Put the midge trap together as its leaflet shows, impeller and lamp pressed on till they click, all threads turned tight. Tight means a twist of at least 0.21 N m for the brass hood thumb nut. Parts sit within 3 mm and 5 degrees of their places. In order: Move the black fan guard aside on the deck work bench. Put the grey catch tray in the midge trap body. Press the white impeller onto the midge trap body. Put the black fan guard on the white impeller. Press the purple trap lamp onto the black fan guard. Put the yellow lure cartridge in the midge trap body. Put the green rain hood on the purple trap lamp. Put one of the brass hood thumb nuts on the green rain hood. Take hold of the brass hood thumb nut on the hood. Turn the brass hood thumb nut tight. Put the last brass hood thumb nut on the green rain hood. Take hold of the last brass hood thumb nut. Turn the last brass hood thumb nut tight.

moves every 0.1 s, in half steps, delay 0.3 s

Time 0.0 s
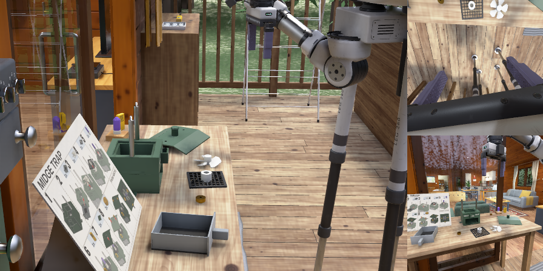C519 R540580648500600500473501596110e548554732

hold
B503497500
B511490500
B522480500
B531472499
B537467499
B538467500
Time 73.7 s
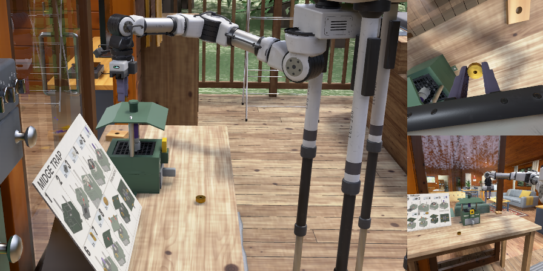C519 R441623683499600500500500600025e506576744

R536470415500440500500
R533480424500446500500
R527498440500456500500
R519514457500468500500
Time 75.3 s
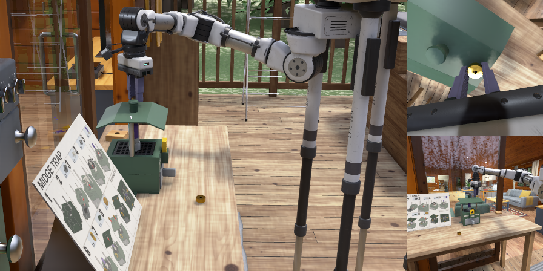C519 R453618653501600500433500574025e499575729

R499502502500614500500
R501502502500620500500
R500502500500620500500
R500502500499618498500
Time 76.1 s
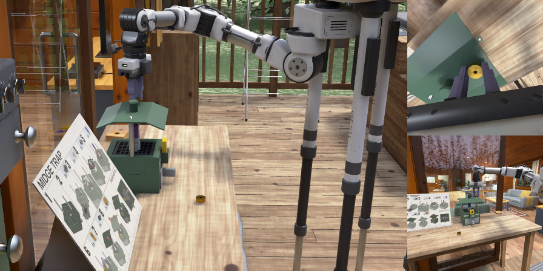C519 R453618654500600500560500580025e501568729

R500502500500618500500
R499502498500618500500e500500500
R499502498500620500500e498506501
R499502498500620500500
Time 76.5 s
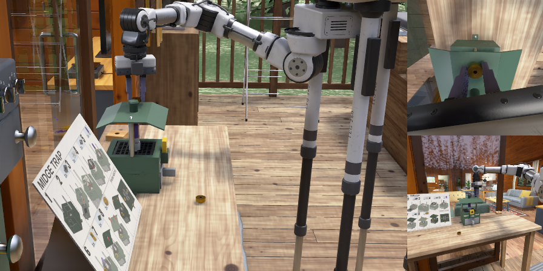C519 R453618654500600500600500503025e502565729

R499502498500618500500e498504501
R499502498500618500500
R498502499499620498500e500502500
R498504499500620500500e498508501
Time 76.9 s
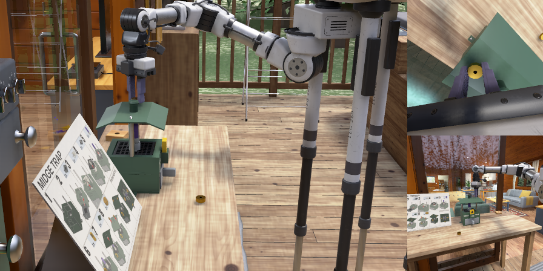C519 R453618654500600500565500424025e502565729

R498504499500620500500
R498504499500620500500e498504501
R498504499500618500500e498506501
R498504501500618500500e500500500
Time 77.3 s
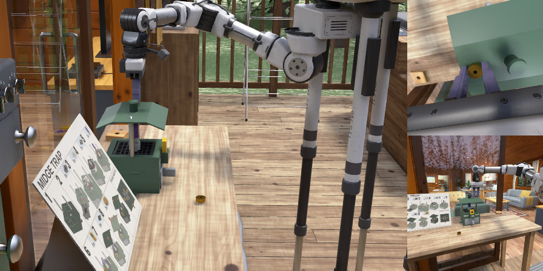C519 R453618653500600500470500405025e502564729

R498504501500620500500e498506501
R498504501500612500500
R498504501500570500500
hold
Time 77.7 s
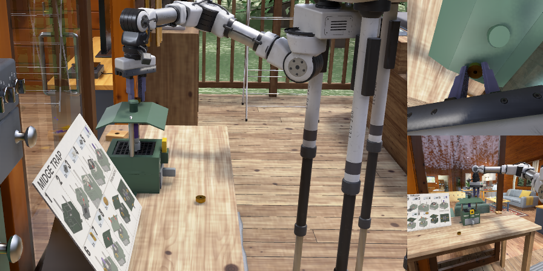C519 R453618653500600500411500454025e502565729

hold
R498502501500500500500
R500500500
hold
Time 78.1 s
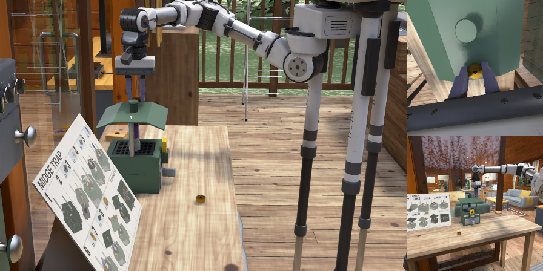C519 R453618653500600500400500495025e502564729

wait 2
R500502500500496500512
R500502500500488500500
R500504500500448500500
R498504501500404500500
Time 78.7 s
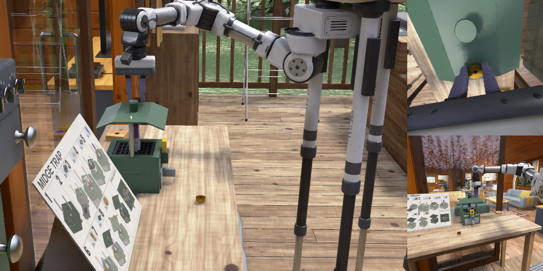C519 R453618653500600500400500494025e502564729

R498502501500384500500
R500498500500380500500
R501498502500380500500
R501500502500382500500
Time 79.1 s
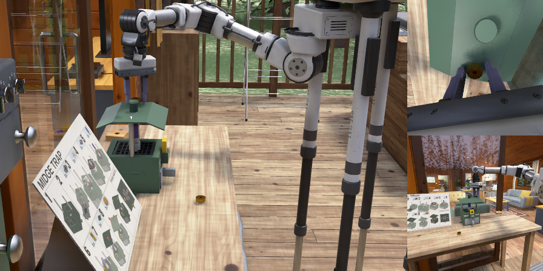C519 R453619653501600500421500439037e501568729

R500500500501382502500
R500500500500380500500
R500500500500380500500
R500500500500382500500
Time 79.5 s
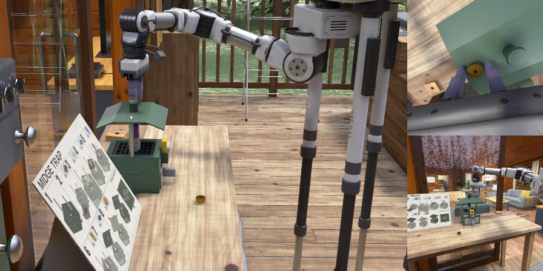C519 R453619653500600500499500400037e500572730

R500502500500382500500
R498500501500380500500e500500500
R500500500500380500500
R500500500501382502500
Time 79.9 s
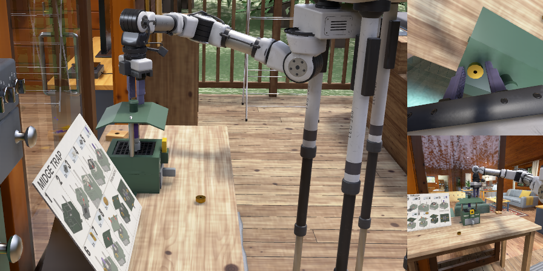C519 R453619653500600500578500437037e498576729

R500500500500382500500
R500500500500382500500e505486503
R500500500500380500500
R501500502500380500500
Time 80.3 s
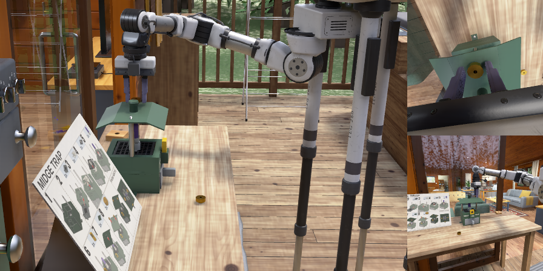C519 R453619653500600500595500532037e498578730

R500500500500382500500
R498502501500382500500e502492501
R500500500501380502500e504482501
R500498500501390502463
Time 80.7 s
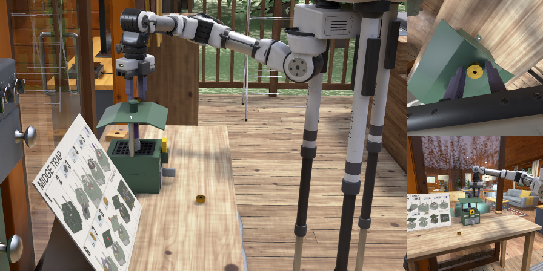C519 R453619654500600500544500590037e498578730

R500500500500434500500
R500502500500486500500
R500500500500548500500
R500500500500596500500
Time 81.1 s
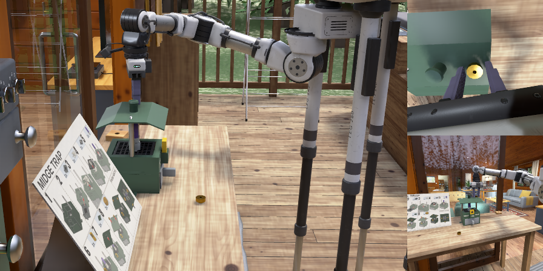C519 R453619653500600499472501596037e499577730

R499500502500616500500
R500500500499620498500
R500500500499620498500
R500500500500618500500
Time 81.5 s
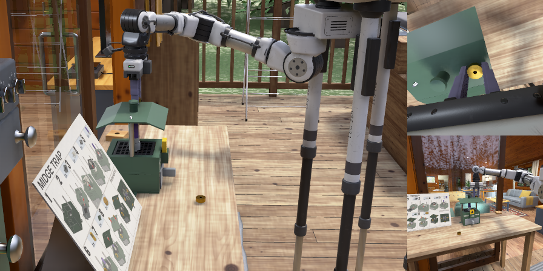C519 R453619653499600500540500591025e499574730

R500500500500618500500
R500500500500620500500
R500500500500620500500
R500500500500618500500
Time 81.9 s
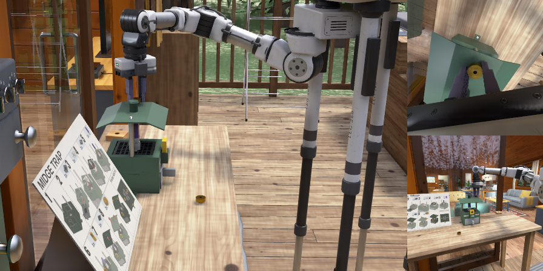C519 R453619654500600500593500536025e501569730

R498500501500618500500e500500500
R498500501500620500500
R498500501500620500500e502496499
R498500501500620500500e500502500
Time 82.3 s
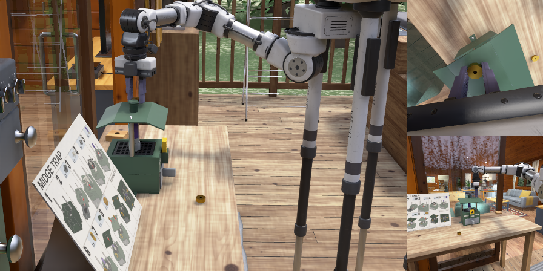C519 R453619654500600500586500450025e502566729

R498500501500620500500
R498500501500618500500e498504501
R498500501500618500500e499506504
R498500501500620500500
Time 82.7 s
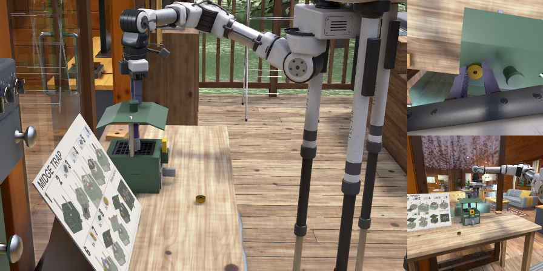C519 R453619654501600500514500401025e502565729

R498500501500620500500e501502502
R498500501500620500500
R498500501500620500500e501500502
R498500501501612502500e499506502
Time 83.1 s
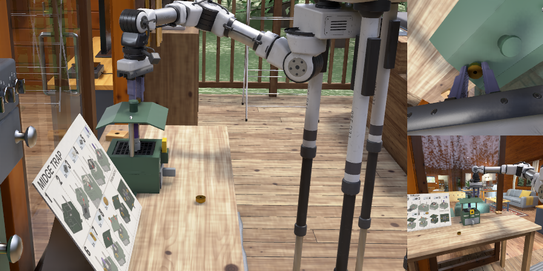C519 R453619653501600500431501427025e502565729

R499500502500570500500
hold
hold
hold
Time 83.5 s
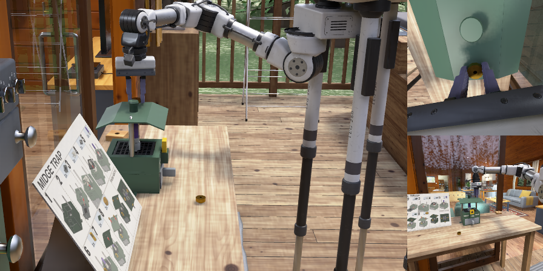C519 R453619653501600500400501493025e502566729

R498500501501498502512
R498500501501488502500
R499500502500446500500
R499500502500402500500
R499500502501382502500
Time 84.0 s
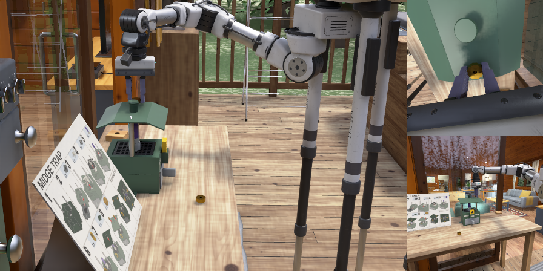C519 R453619653500600500400500491025e502566729

R500500500501380502500
R501500498500380500500
R500500500502380499500e491528498
R500500500500382500500
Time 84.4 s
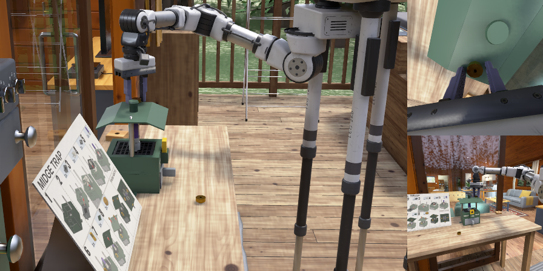C519 R453619654500600500446500416037e500570730

R500502500500382500500
R500500500500382500500
R500500500501380502500
R500500500500380500500e503494503
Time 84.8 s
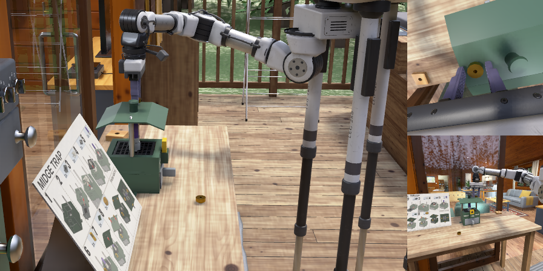C519 R453619654500600500521500402037e499575730

R501500502500382500500
R500500500500382500500
R500502500500380500500
R498500501500380500500e502492501
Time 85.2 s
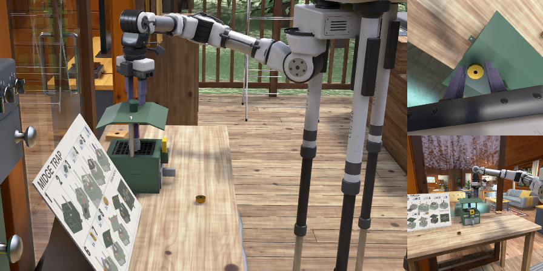C519 R453619654500600500590500456037e499576730

R500498500500382500500e504482501
R500498500501382502500
R500502500500380500500
R500502500500380500500e502494501
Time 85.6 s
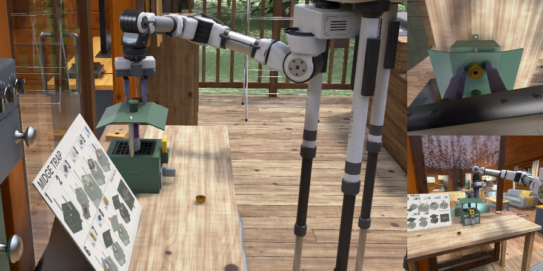C519 R453619654500600500585500552037e499576730

R500500500500382500500
R500498500501382502500
R499500498500390500463
R500502500502432499500
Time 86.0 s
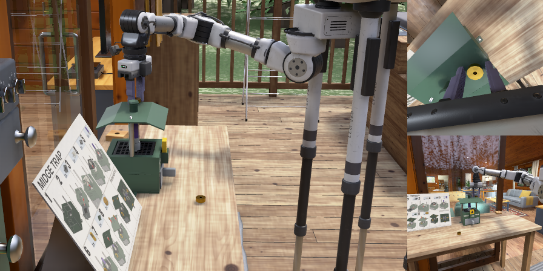C519 R453619654500600500523500597037e499576730

R500500500502486499500
R500500500500550500500
R500500500500596500500
R501500502500616500500
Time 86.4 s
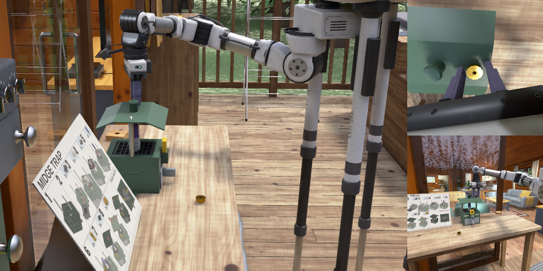C519 R453619653500600500474500596027e498578730

R500500500500620500500
R500500500500620500500
R500500500500618500500
R500500500500618500500e511468501
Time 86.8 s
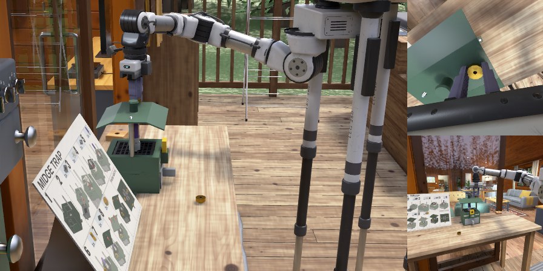C519 R453619653500600500551500586025e499575730

R500500500500620500500
R500500500500620500500
R500500500500618500500
R498500501500618500500e506482498
